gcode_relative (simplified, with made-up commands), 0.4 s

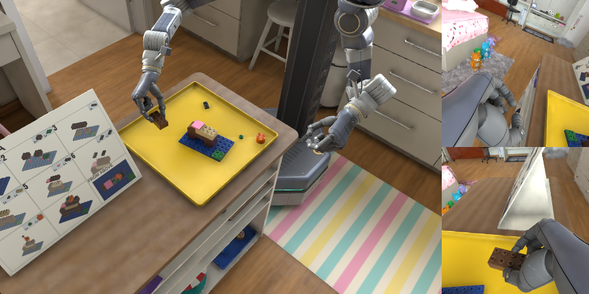R 637 -115 96, 9 64 -77, 99 -13 0, 15, tips 15 25 124, 15 66 125, 7 44 65, -9 41 58, -21 41 53. L 449 309 166, 47 -67 -58, -82 -58 -1, 4, tips 17 -33 106, 18 -61 108, 7 -43 74, -10 -41 66, -22 -40 59. Base. Camera 1109 572 916, -49 -42 -77, -68 73 3

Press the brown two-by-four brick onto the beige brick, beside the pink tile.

T1 G91 G1 X-48.4 Y78.6 Z18.1 A-0.1 B-0.1 C10.8 S0.5
T1 M100 (middle) 0.0 1.0 -1.5
T1 M100 (ring) -1.0 0.8 -1.4
T1 M100 (little) -0.1 0.3 -1.0
T2 G91 G1 X0.0 Y0.0 Z0.0 A0.0 B0.0 C0.0 S3.7
